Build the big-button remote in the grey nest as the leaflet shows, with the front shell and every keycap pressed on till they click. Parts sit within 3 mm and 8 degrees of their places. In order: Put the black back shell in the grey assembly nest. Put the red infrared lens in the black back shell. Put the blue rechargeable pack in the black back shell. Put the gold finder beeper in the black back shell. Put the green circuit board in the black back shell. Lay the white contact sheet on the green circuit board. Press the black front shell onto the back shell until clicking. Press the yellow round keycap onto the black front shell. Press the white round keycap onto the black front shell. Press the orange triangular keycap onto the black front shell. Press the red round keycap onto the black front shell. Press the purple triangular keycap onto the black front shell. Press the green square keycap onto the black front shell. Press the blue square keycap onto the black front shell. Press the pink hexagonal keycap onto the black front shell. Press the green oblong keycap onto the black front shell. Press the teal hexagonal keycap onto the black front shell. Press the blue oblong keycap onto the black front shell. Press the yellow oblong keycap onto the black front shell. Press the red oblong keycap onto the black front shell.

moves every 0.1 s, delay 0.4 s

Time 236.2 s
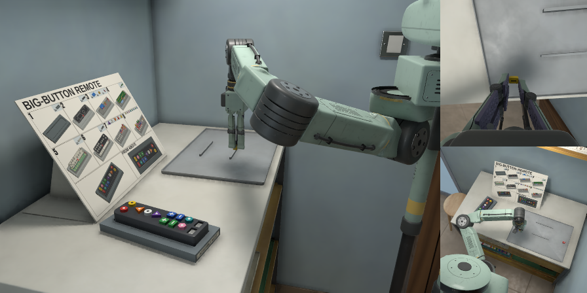C520 R510578482500600501533500595018e526535397

R485500445500502500500e535495472
R485499445499502500500e533497475
R485500446499502500500e527507478
R485501446499502500500e527502482
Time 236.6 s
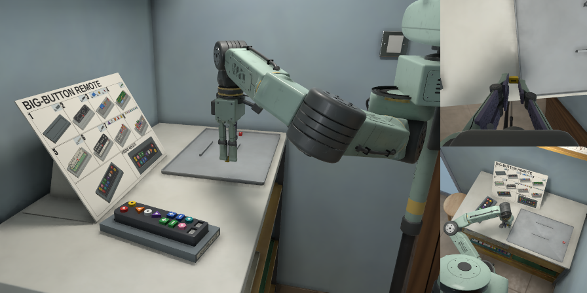C520 R504578459500600501536499593018e539536380

R485501444500502500500e530495484
R485500444500502500500e527495487
R485500445500502500500e520503489
R485500446499502500500e514508491
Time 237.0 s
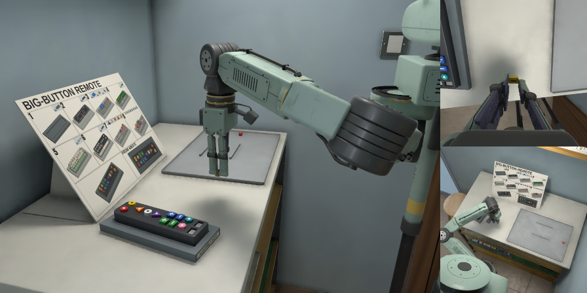C520 R498578436500600501539499592018e553537369

R485500446499502501500e515498494
R486501449e516491496
R488503457499501501500e510493498
R492509472
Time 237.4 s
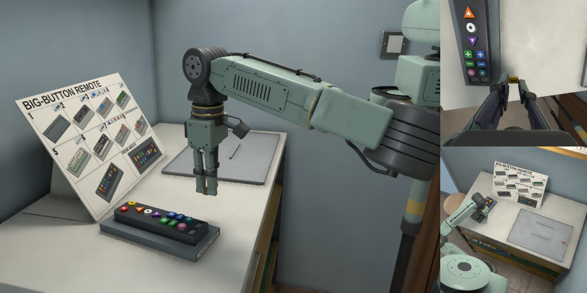C520 R492578413501600501541499591018e563536364

R496514487499501500500
R499511496
hold
hold
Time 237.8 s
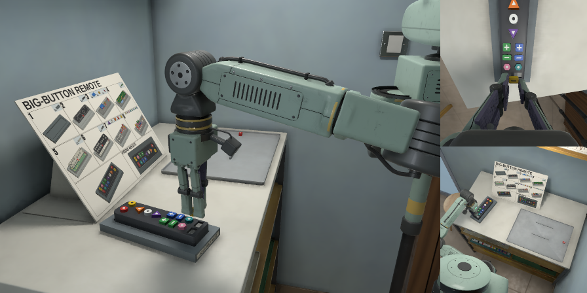C520 R487579395500600501543499590018e569535362

hold
R500503500
R500506499500501500500
R500508499
R500506500
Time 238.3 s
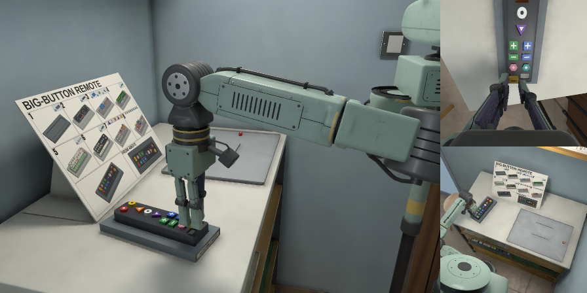C520 R487583392500600500544500590018e569537361

R500504500
R500504500
R500504500
R500504500
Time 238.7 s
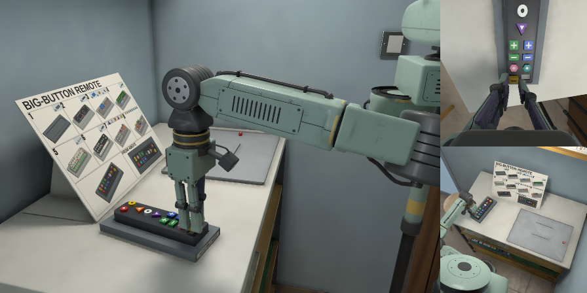C520 R486585391500600500545500590018e569539360

R500505500
R500507500
hold
hold
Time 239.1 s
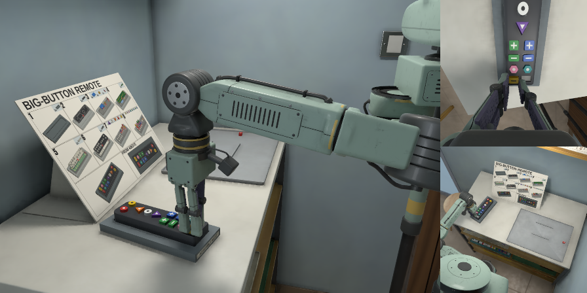C520 R486586391500600500545500590018e569540360

R500506500
hold
hold
R500503500
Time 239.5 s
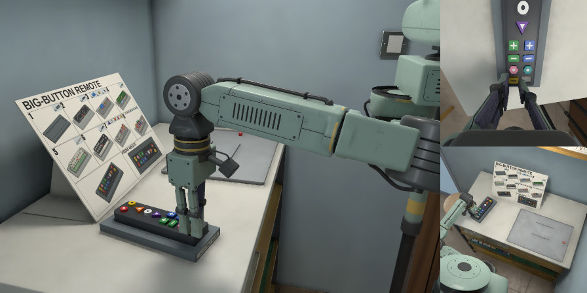C520 R486587391499600500545500590018e569540360

R500501500500500499510
R500500500500500500505
hold
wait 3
R500491500500500499497e500492502
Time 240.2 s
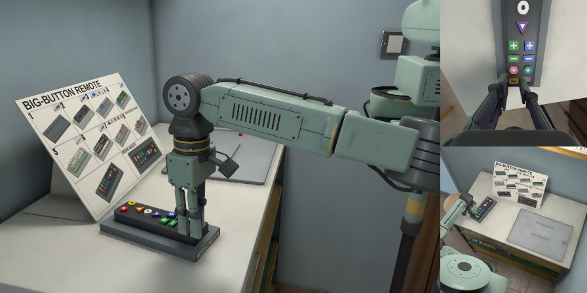C520 R486587391500600500545500590023e569540360

R500482503500501499500e498488504
R503478515500505500500e497487505
R506481530500508500500e495490505
R508488544500510500500e489492507
R509495552500511500500e485495508
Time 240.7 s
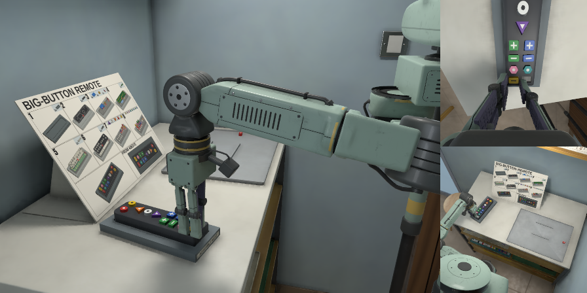C520 R486586391500600500545500590020e570539360

R510500556500512500500e483496509
R510500556501512500500e480496511
R510500556501512500500e477495514
R510500555501512500500e475496516
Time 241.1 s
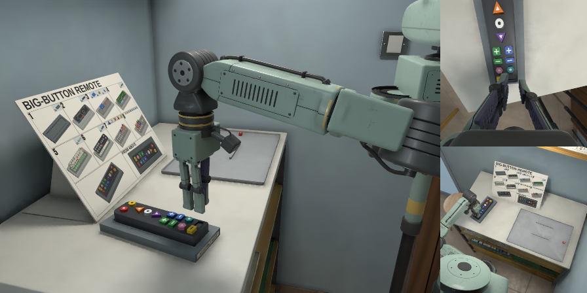C520 R488578402500600500553500585020e567535362

R510500556500512499500e473494519
R510500556500512500500e471495522
R510500555501512500500e471495524
R510500557501512500500e470495527
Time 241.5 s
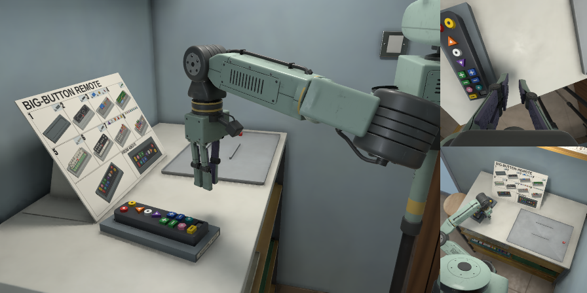C520 R492578425500600500566501575020e559533367

R510500555501512500500e470495530
R510500555501512500500e470495534
R510500555501512500500e471495536
R510500556501511500500e472496539
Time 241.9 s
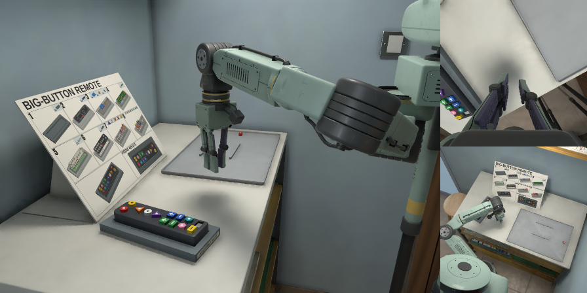C520 R496578445500600499577501564020e547530376

R510500556500512500500e473496542
R510500555500512500500e475497544
R510500556501512500500e477498546
R510500556501512500500e480498547
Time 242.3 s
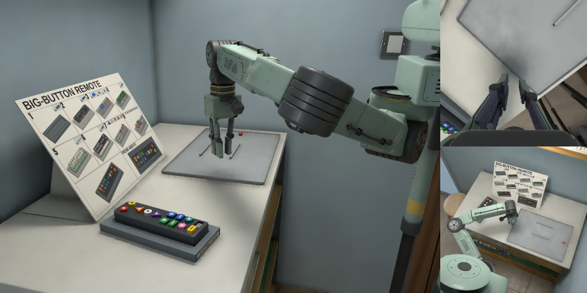C520 R500578471500600500588500548020e535528389

R510500556501512500500e483499549
R510500557501512500500e485500551
R510500556501512501500e488502552
R510500555501511501500e492501552
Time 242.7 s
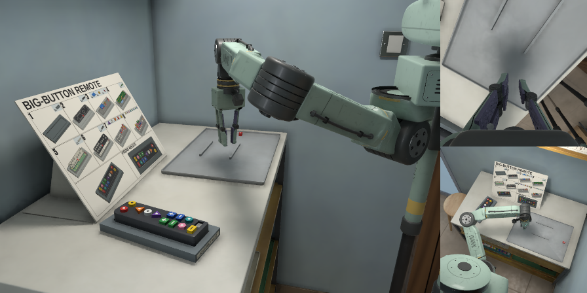C520 R504578492500600499594500534020e524526408

R510500555501511500500e495503553
R510500556501512500500e498504554
R510500556501512501500e501505555
R510501555501512501500e505505555
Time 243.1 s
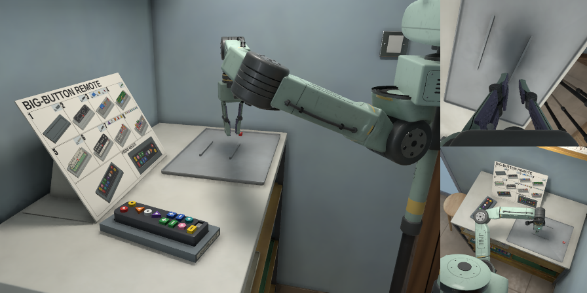C520 R508578518500600500599500515020e518526429

R510502556501512500500e508507556
R509506553501512500500e510509552
R507515545501511501500e509513543
R506524535501510501500e507515533
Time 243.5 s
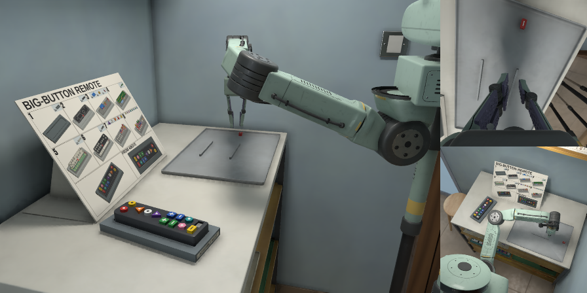C520 R512578540500600500600500499020e517528451

R502526520501506501500
R500521508501503500500
R499512500
hold
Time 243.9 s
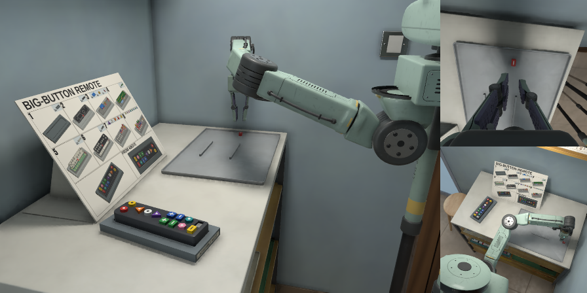C520 R516581562501600500598499482020e520531473

hold
R500500500
R500501500
R500506500500501500500
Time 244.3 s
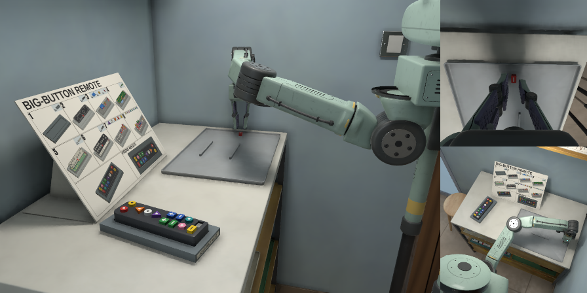C520 R517589567501600500597499476020e521536478

R501511500500502500500
R501512500
R500509500
R500505500
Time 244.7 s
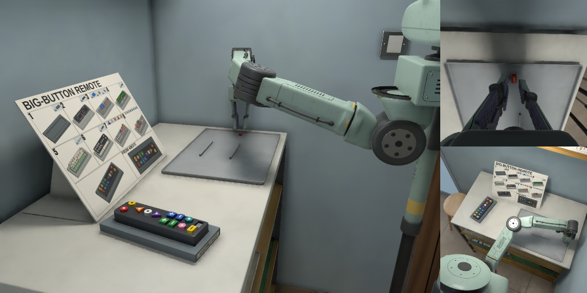C520 R517590567500600500597500476020e521536478

R500504500
hold
hold
R500500500500500500487
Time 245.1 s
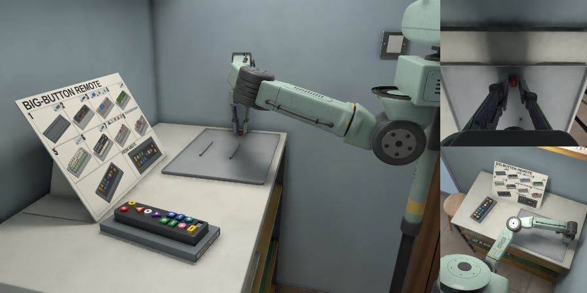C520 R517594567500600500597500475020e520539478

hold
hold
hold
hold
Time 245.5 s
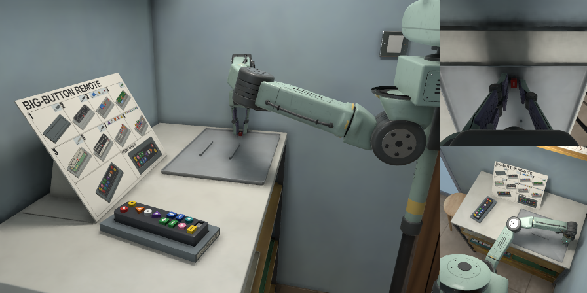C520 R517595567500600500597500475020e520539478

hold
hold
hold
R500490500
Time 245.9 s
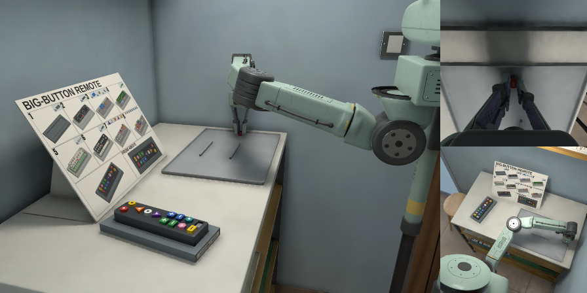C520 R517595567500600500597500475011e520539478

R499480498e503487499
R498469489500501501500
R496465478500502500500
R493471463500502500500
R491480452e490488454
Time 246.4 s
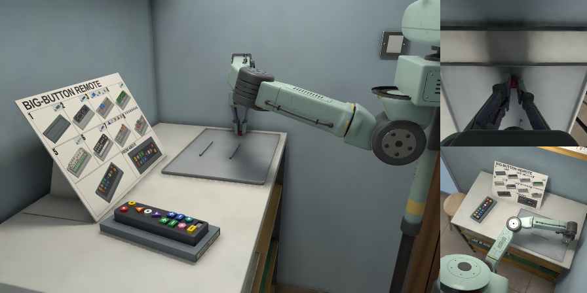C520 R517595567500600500597500475011e520539478

R490490444499502499500e490490446
R489495442499502499500e492494444
R489499443499502499500e495498445
R489500442499502499500e498500444
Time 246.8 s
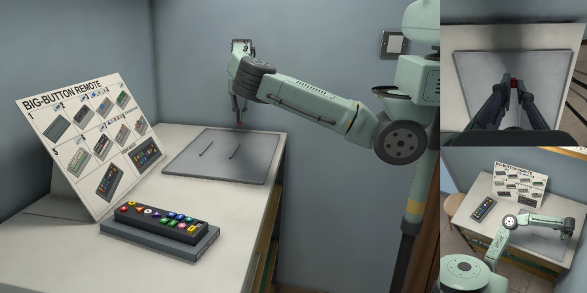C520 R516581559500600501596501472011e519532470

R490500442499502499500e501502445
R490501441499502499500e504504444
R489501442e507505445
R489501442499502499500e510506446
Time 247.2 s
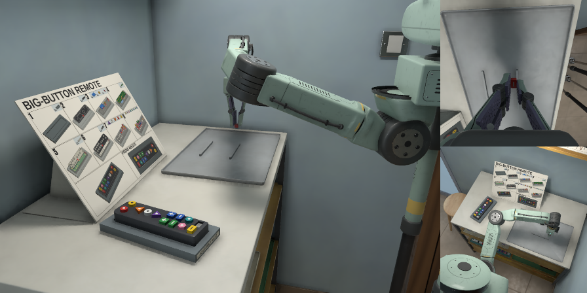C520 R511578536499600501595501470011e516529446

R489500442e513507449
R490500443500502500500e517508449
R489501441500502500500e520509450
R489500442499502500500e522508453
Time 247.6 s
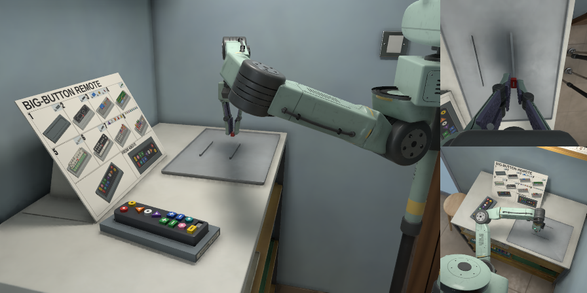C520 R508578515500600501595500468011e517530423

R489500442499502499500e523510457
R490500442499502499500e527508457
R490501442e533497460
R490500444500502500500e535495464
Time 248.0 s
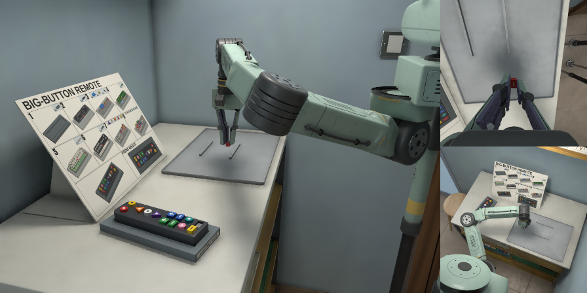C520 R503578489499600501594501465011e524533402

R489500442500502500500e533502467
R489500442500502500500e532505470
R490500444499502500500e534495475
R490500443499502500500e534494478
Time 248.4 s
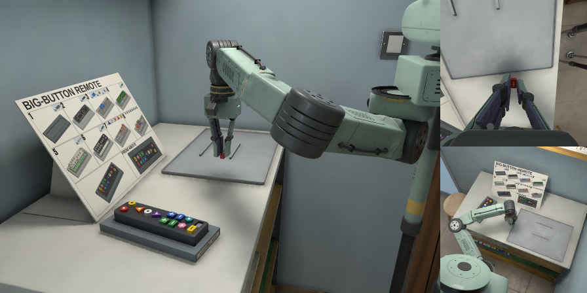C520 R499578465500600501593500463011e535536384

R490500444e529501481
R489501442500502500500e526508482
R489501442e526500486
R490500444499502500500e525492490
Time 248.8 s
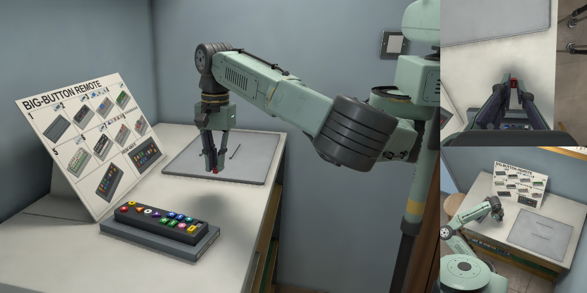C520 R496578444500600501592500460011e550536372

R491500448e519494493
R492503454499502500500e514502493
R494510470e509507494
R497515486
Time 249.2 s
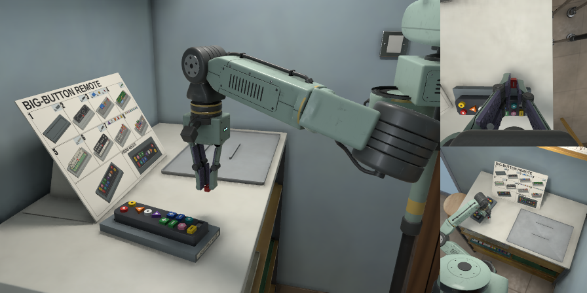C520 R492579420500600501591500458011e562537364

R499511497
R500504500
hold
hold
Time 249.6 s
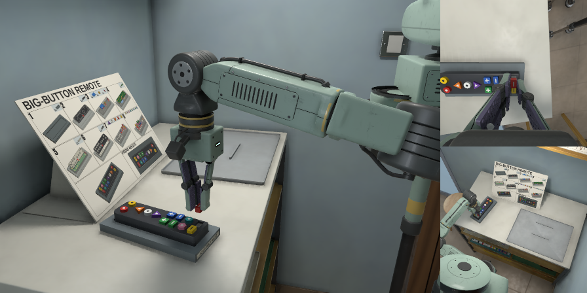C520 R488580399501600501590500456011e568537362

R499501502
R499503503500499500500
R499506502
R500508501
R500507500
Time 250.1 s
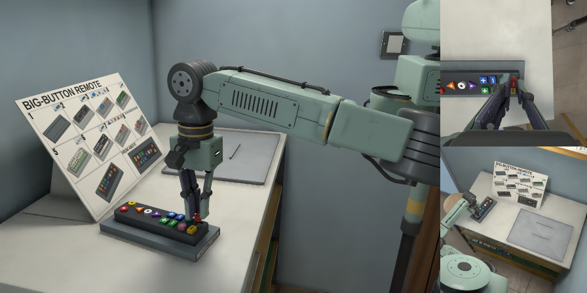C520 R488583398500600500590500456011e568538361

hold
R500502500
hold
hold
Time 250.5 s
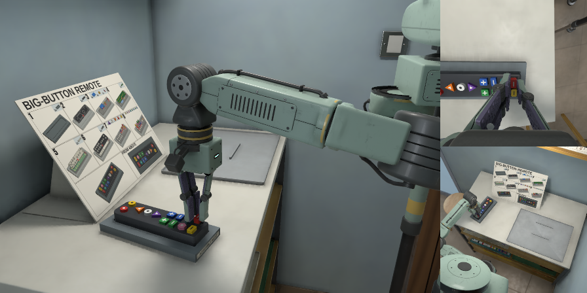C520 R488585399500600500590499456011e567539361

R500501500
hold
hold
hold
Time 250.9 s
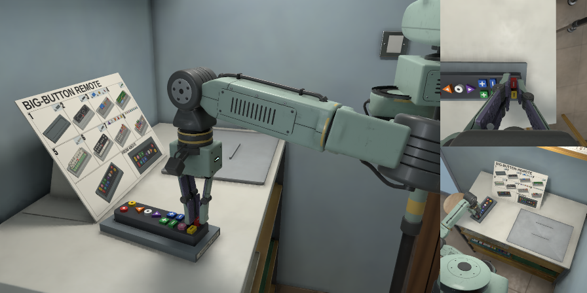C520 R488586399500600500590500456011e568540361

R500500500500500500510
R500500500500500500505
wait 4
R500498500
R499496501
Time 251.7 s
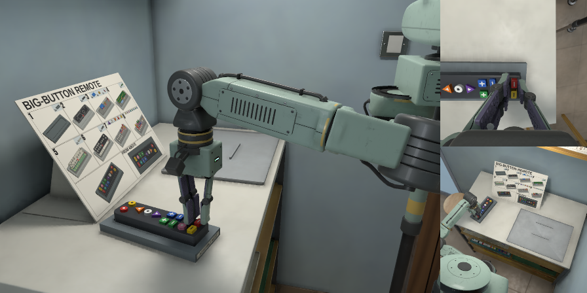C520 R488586399500600500590500456016e568540361

R495496503
R491499504
R492502503
R496503501
R499504500
R500505500e502500499
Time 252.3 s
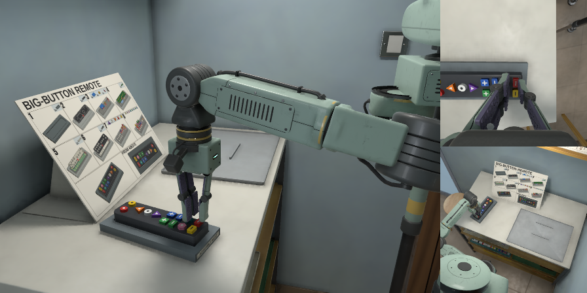C520 R486585399500600500590500456016e567540361

R500505500e503500499
R500506500e502501499
hold
hold
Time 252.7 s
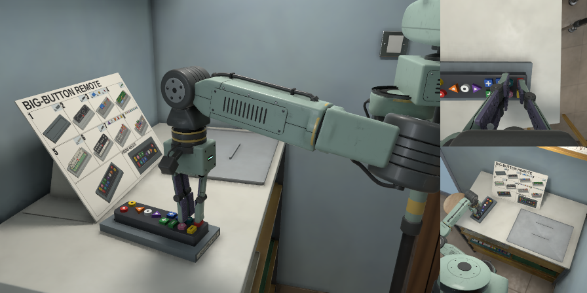C520 R485586400500600500590500456016e565540362

hold
R500497500500500500540
R501487500500500499540
R502473500500500499540
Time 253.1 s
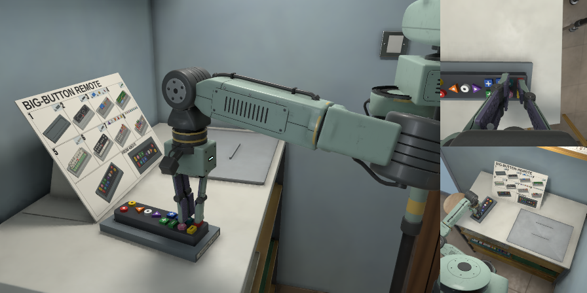C520 R485586400500600500590500456016e565540362

R504461501500500500540e502480505
R510455502500500500540e507476505
R519454503500500500540e513477503
R532463505500500500539e522483498
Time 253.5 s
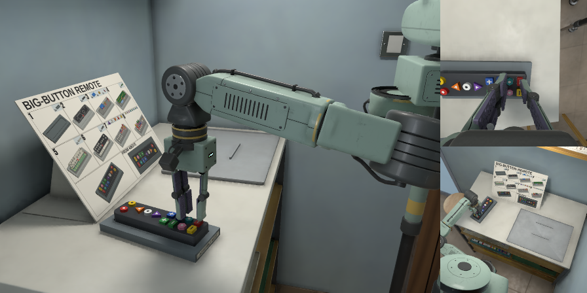C520 R485583400500600500590500456029e565539362

R542477506e530489493
R545489507e533495491
R541497507e531500491
R532501505e523502494
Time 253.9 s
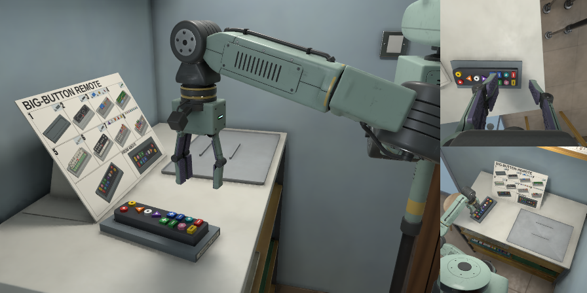C520 R489567401500600500590500456060e568530364

R522501503e516502496
R512501502e508501498
hold
hold
